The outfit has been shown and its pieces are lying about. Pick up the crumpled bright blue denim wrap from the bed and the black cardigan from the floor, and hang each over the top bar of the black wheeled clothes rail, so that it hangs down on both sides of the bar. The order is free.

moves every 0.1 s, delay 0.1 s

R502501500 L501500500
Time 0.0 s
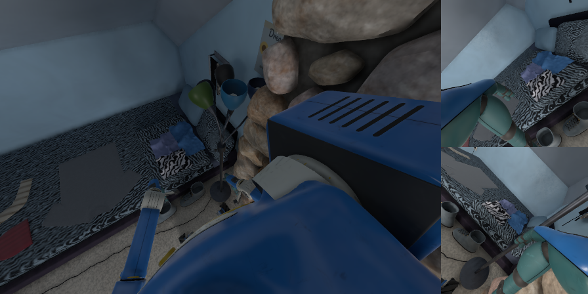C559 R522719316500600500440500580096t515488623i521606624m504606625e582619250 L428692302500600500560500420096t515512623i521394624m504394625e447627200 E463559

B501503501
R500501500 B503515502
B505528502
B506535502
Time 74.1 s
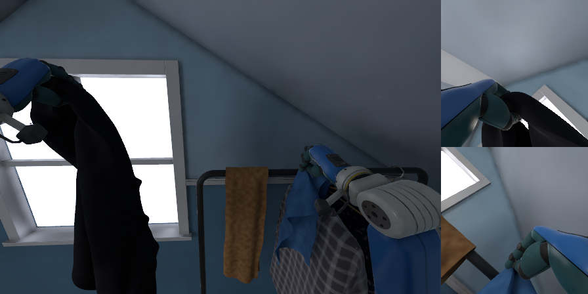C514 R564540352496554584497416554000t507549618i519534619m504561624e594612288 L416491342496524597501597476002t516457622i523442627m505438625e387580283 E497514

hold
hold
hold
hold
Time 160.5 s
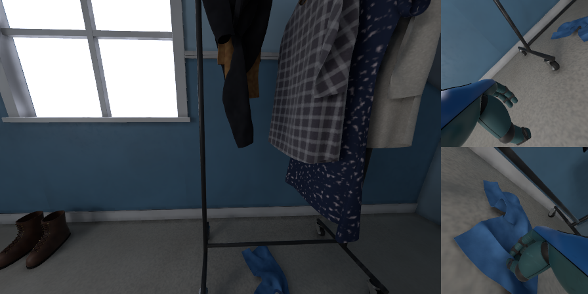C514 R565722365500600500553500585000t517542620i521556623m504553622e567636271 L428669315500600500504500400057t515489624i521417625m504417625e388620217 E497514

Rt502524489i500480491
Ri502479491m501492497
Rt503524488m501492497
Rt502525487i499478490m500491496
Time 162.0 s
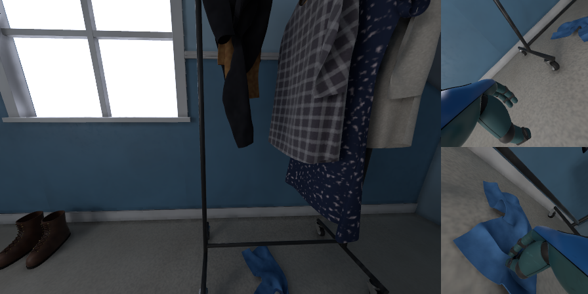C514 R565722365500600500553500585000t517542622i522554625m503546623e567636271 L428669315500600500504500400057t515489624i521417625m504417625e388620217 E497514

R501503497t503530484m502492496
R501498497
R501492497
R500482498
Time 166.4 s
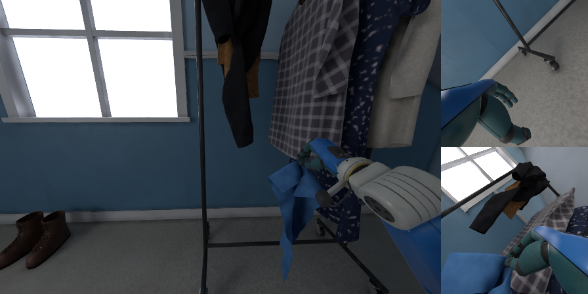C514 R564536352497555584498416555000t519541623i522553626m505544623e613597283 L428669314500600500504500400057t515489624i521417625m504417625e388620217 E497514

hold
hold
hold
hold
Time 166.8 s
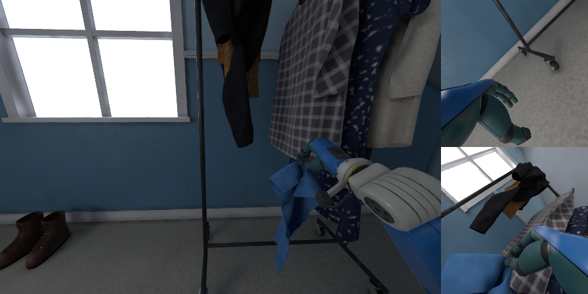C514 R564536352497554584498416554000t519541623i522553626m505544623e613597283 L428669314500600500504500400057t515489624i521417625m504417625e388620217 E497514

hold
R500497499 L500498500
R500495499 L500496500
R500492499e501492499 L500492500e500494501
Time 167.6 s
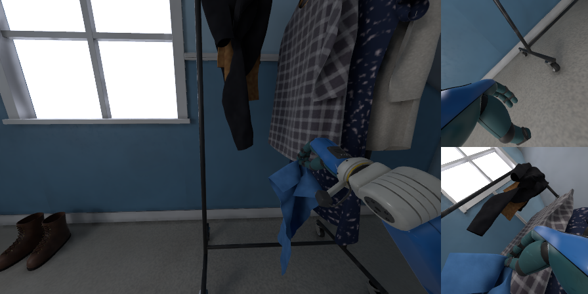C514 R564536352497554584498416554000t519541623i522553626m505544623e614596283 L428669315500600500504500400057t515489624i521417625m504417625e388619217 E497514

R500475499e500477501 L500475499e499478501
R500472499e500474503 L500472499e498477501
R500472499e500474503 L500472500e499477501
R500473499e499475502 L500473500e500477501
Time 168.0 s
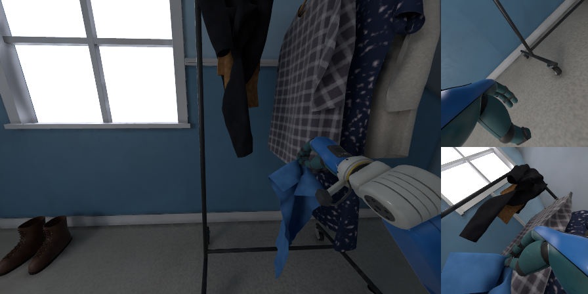C514 R564534352497554584498416554000t519541623i522553626m505544623e614594283 L428668314500600500504500400057t515489624i521417625m504417625e387618217 E497514

R500476499e499478500 L500477500e501478500
R500476499e500477500 L500476499e500477500
R500476499e500478500 L500476499e500478501
R500477499e500479500 L500477500e500478501
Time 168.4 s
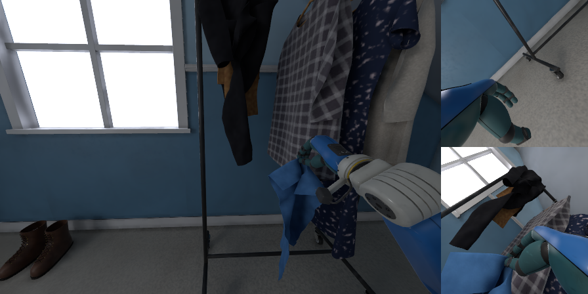C514 R564534352497554584498416554000t519541623i522553626m505544623e614594284 L428667314500600500504500400057t515489624i521417625m504417625e387618217 E497514

R500477499e499479500 L500478500e500479501
R500477499e500479500 L500478500e500479500
R500477499e500479500 L500477499e500479500
R500478499e500480499 L500478499e501479500
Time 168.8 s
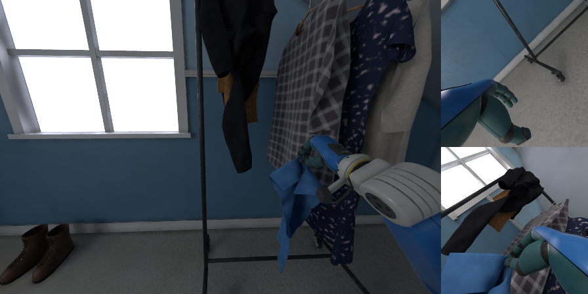C514 R564534352497554584498416554000t519541623i522553626m505544623e614594284 L428667315500600500504500400057t515489624i521417625m504417625e387618217 E497514

R500477499e500478500 L500477500e500478500
R500476499e500478500 L500476500e500478501
R500476499e500478500 L500477500e500478501
R500477499e500479500 L500477499e500478500
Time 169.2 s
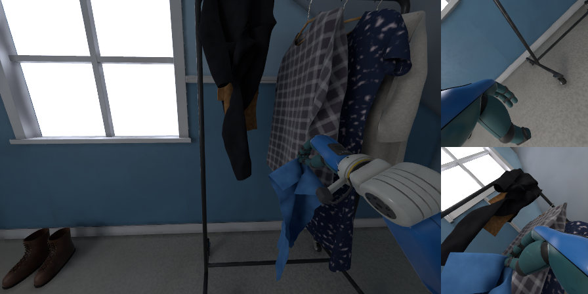C514 R564534352497554584498416554000t519541623i522553626m505544623e614595284 L428667315500600500504500400057t515489624i521417625m504417625e387619217 E497514

R500477499e500478500 L500477499e500478500
R500477499e500479500 L500477499e500479500
R500477499e500478500 L500477500e500479501
R500478499e499480499 L500479500e501479501
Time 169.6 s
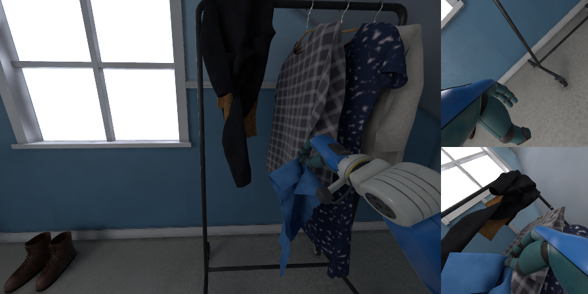C514 R564534352497554584498416554000t519541623i522553626m505544623e614595284 L428667314500600500504500400057t515489624i521417625m504417625e387619217 E497514

R500477499e499479500 L500477500e501478501
R500476499e500478500 L500477499e501478500
R500476499e500478500 L500476499e500478500
R500477499e500479499 L500478499e500478500
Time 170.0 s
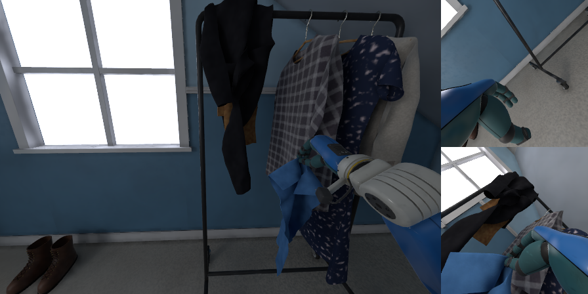C514 R564534352497554584498416554000t519541623i522553626m505544623e614595283 L428668314500600500504500400057t515489624i521417625m504417625e387619217 E497514

R500476499e500478500 L500476500e500477501
R501475499e500476500 L500475500e500477501
R500475498e500477500 L500476500e500478501
R500476499e500478500 L500476499e500478501
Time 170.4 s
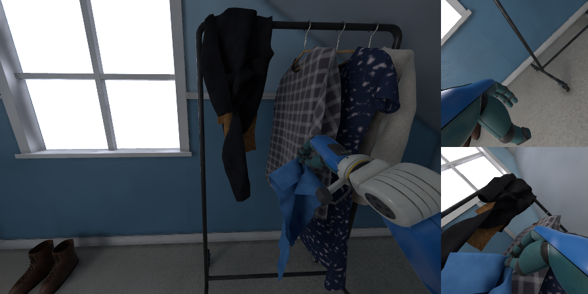C514 R564534352497554584498416554000t519541623i522553626m505544623e614595283 L428668314500600500504500400057t515489624i521417625m504417625e387619217 E497514

R500477499e499479500 L500477499e500478500
R500477499e500479500 L500477499e500478500
R500477498e500479500 L500478500e500479501
R500477499e500478500 L500477500e500479501
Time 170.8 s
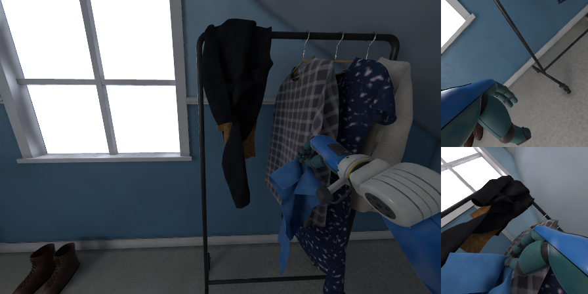C514 R564534352497554584498416554000t519541623i522553626m505544623e614595283 L428668314500600500504500400057t515489624i521417625m504417625e387619217 E497514

R500478499e500479500 L500478499e501479500
R500477499e500479500 L500477499e501478500
R500477498e500479500 L500478499e501478500
R500476499e500478500 L500477500e500478501
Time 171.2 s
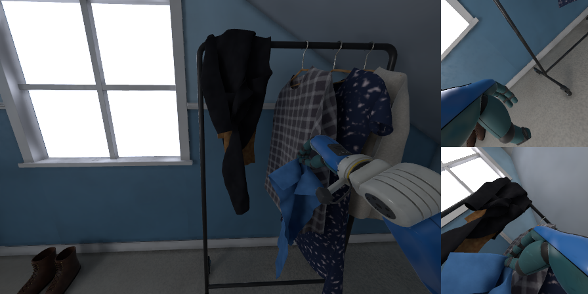C514 R564534352497554584498416554000t519541623i522553626m505544623e614595283 L428668314500600500504500400057t515489624i521417625m504417625e387619217 E497514

R500476499e500478500 L500476500e500478501
R500476499e500477500 L500475499e500478501
R500477498e500479500 L500477499e500478500
R500479498e500481499 L500480499e501479500
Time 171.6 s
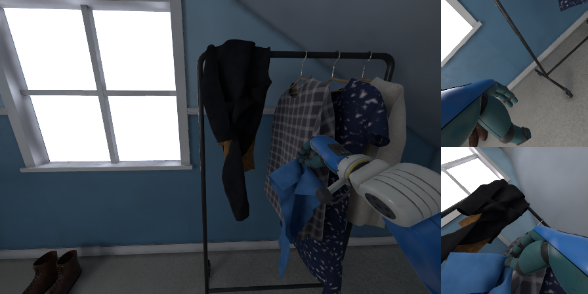C514 R564534352497554584498416554000t519541623i522553626m505544623e614594283 L428667314500600500504500400057t515489624i521417625m504417625e387618217 E497514

R500483499e499484496 L500484499e502480500
R500487499e500488497 L500487499e502485500
R500491499e500492498 L500491499e501490500
R500494499 L500494500
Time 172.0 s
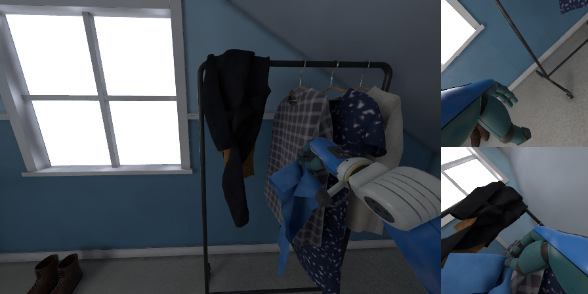C514 R564536352497554584498416554000t519541623i522553626m505544623e614597282 L428670314500600500504500400057t515489624i521417625m504417625e388620217 E497514

R500496499
hold
hold
hold
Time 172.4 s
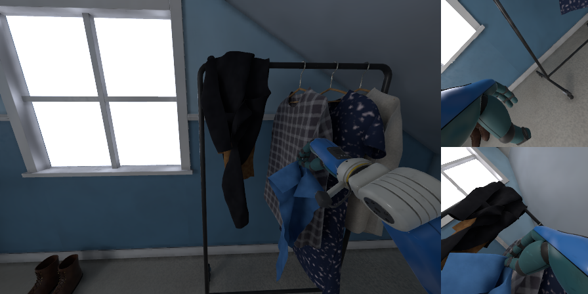C514 R564536352497554584498416554000t519541623i522553626m505544623e614597282 L428670314500600500504500400057t515489624i521417625m504417625e388620217 E497514

hold
R500497499 L500497499
R500495499e499497500 L500495499e500497500
R500491499e499493500 L500492499e500493500
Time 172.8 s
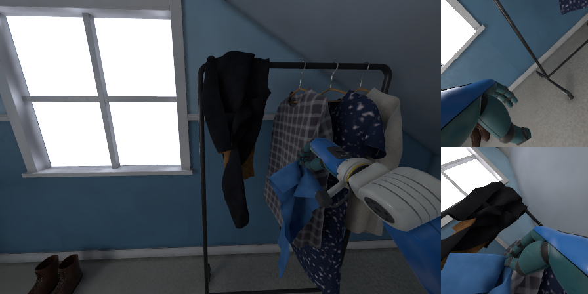C514 R564536352497554584498416554000t519541623i522553626m505544623e614597282 L428669315500600500504500400057t515489624i521417625m504417625e388620217 E497514

R500488498e500489500 L500488499e500489501
R500485498e500486500 L500485499e500486501
R500481498e500483500 L500481499e500483501
R500477499e499479501 L500478500e500480501
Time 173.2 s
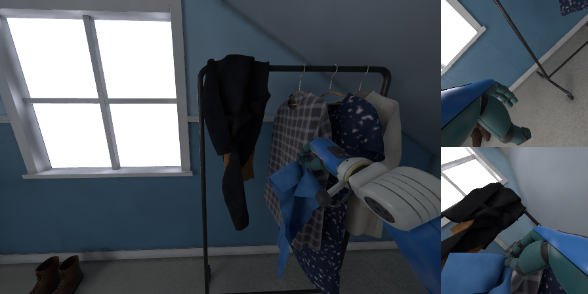C514 R564536352497554584498416554000t519541623i522553626m505544623e614596282 L428669314500600500504500400057t515489624i521417625m504417625e388620217 E497514

R500474499e500477502 L500475499e500478501
R500472499e500474503 L500472499e499477501
R500473499e500475502 L500473499e499477501
R500475498e500477501 L500475499e500478501
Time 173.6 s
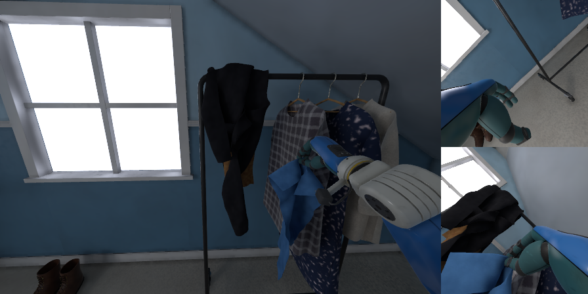C514 R564535352497554584498416554000t519541623i522553626m505544623e614595283 L428668314500600500504500400057t515489624i521417625m504417625e387619217 E497514

R500477498e500478500 L500477499e500478501
R500477498e500479500 L500477499e500479501
R500477499e500479500 L500477499e500479501
R500477499e499479500 L500478500e501479501
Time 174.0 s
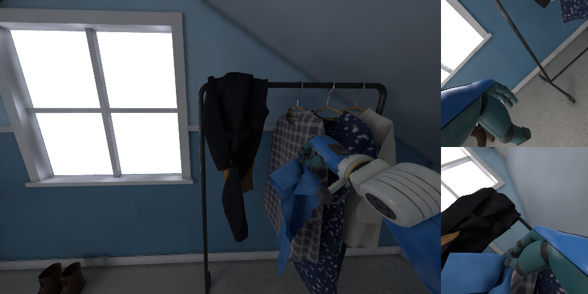C514 R564534352497554584498416554000t519541623i522553626m505544623e614594283 L428667314500600500504500400057t515489624i521417625m504417625e387618217 E497514

R500477499e499479500 L500478500e501478501
R500476499e500478500 L500476499e500478501
R500476498e500478500 L500476499e500478501
R500477498e500479500 L500477499e500478500
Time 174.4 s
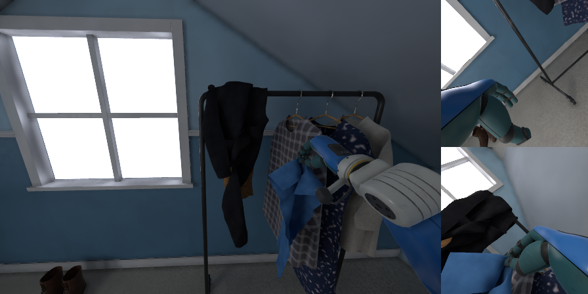C514 R564534352497554584498416554000t519541623i522553626m505544623e614594283 L428667314500600500504500400057t515489624i521417625m504417625e387618217 E497514

R500476498e500478500 L500476499e500478501
R500476499e500478500 L500477499e500479501
R501476499e500478501 L500477499e500479501
R500479499e500480500 L500479499e501480501
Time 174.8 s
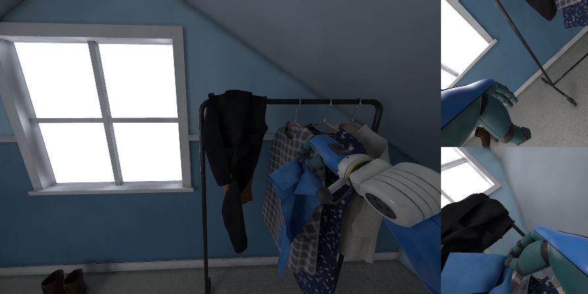C514 R564534352497554584498416554000t519541623i522553626m505544623e614595283 L428667314500600500504500400057t515489624i521417625m504417625e387619217 E497514

R500479498e500480500 L500479499e501480501
R500478498e500479500 L500478499e501479501
R500476498e499479500 L500477499e500478501
R500476499e499479500 L500477499e500478501
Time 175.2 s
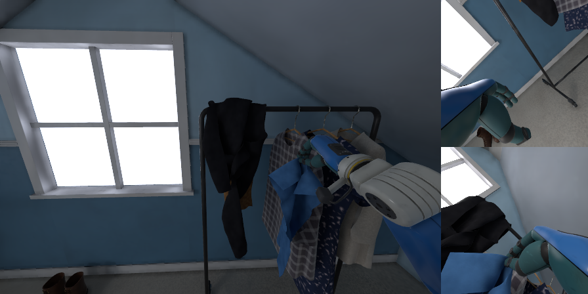C514 R564534352497554584498416554000t519541623i522553626m505544623e614595283 L428667314500600500504500400057t515489624i521417625m504417625e387619217 E497514

R500477499e500479500 L500477499e500478501
R500477499e500479500 L500477499e501479501
R500477498e500479499 L500477499e501479501
R500476498e500478500 L500476499e500478501
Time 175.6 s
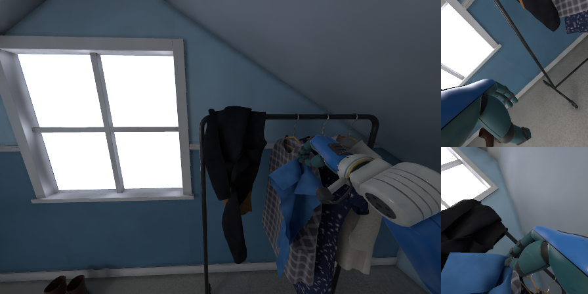C514 R564534352497554584498416554000t519541623i522553626m505544623e614594283 L428668314500600500504500400057t515489624i521417625m504417625e387618217 E497514

R500476498e500478500 L500476499e500478501
R500477498e500478500 L500477499e500478501
R500476499e500478500 L500477499e500478501
R500477499e500479500 L500478499e500478501
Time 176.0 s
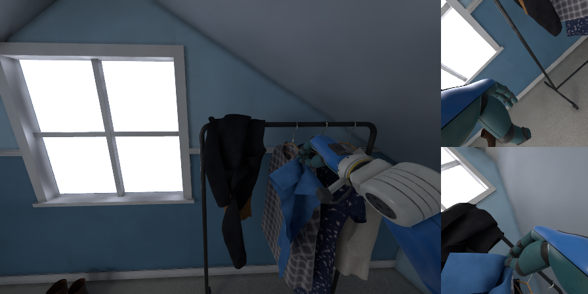C514 R564534352497554584498416554000t519541623i522553626m505544623e614595283 L428667314500600500504500400057t515489624i521417625m504417625e387619217 E497514

R500476499e499478500 L500477499e500479501
R500478498e500480500 L500478499e501479501
R500477498e500479500 L500477499e501479501
R500478498e500479500 L500478499e501479501
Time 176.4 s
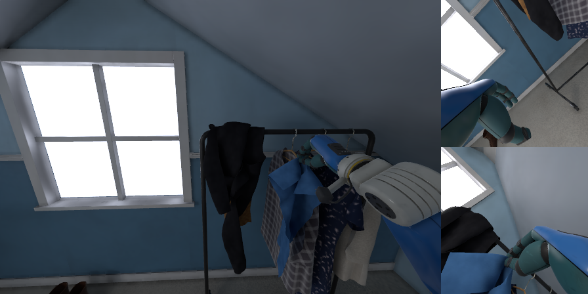C514 R564534352497554584498416554000t519541623i522553626m505544623e614594283 L428668314500600500504500400057t515489624i521417625m504417625e387618217 E497514

R500477498e500479500 L500477499e500478501
R500477498e500479500 L500477499e500478501
R500476498e500479500 L500477499e500478501
R500476499e500478500 L500476499e500478501
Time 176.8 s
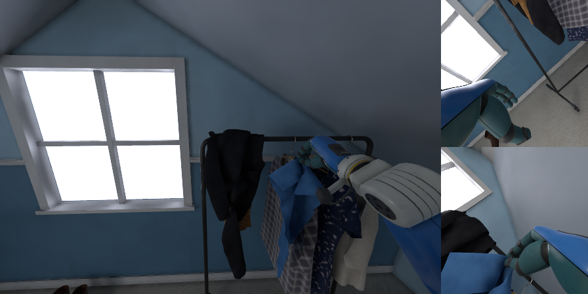C514 R564534352497554584498416554000t519541623i522553626m505544623e614594283 L428668314500600500504500400057t515489624i521417625m504417625e387618217 E497514

R500476499e500478500 L500476499e500478501
R500477498e500479500 L500477499e501479501
R501477498e500479500 L500478499e501479501
R501479498e500480499 L500479499e501479500
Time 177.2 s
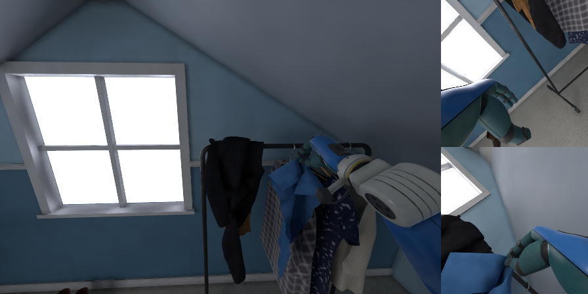C514 R564534352497554584498416554000t519541623i522553626m505544623e614595283 L428668314500600500504500400057t515489624i521417625m504417625e387619217 E497514

R500482499e500483497 L500482499e501479500
R500485498e499486497 L500486499e502483500
R500489498e499490498 L500489499e501488500
R500492498
